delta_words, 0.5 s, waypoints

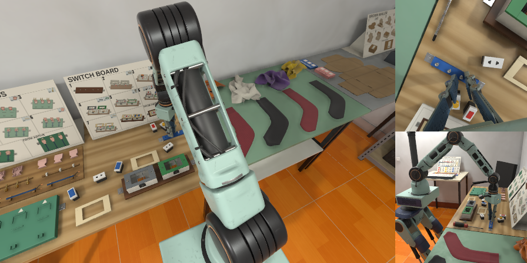R -125 650 562, 0 100 0, -35 0 -94, 19. Base. Camera 687, 0 76 65, 100 0 0

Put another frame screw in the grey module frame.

R down 3 tipaway 0 close 19
